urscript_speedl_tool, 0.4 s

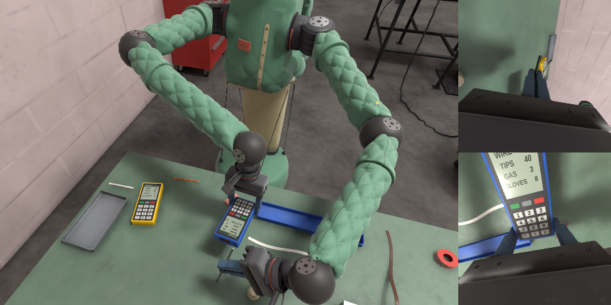R 47 679 437, -2 99 -16, -92 5 40, 69. L -10 649 247, -83 47 30, -38 -87 32, 3. Camera 761, 0 72 69, 100 0 0

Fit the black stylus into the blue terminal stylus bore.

speedl(in_tool([0.000, -0.002, -0.001, 0.00, 0.00, 0.00]), a=5) # right
rq_move(121) # right
speedl(in_tool([-0.002, -0.002, -0.004, 0.00, 0.00, 0.00]), a=5) # left
rq_move(254) # left
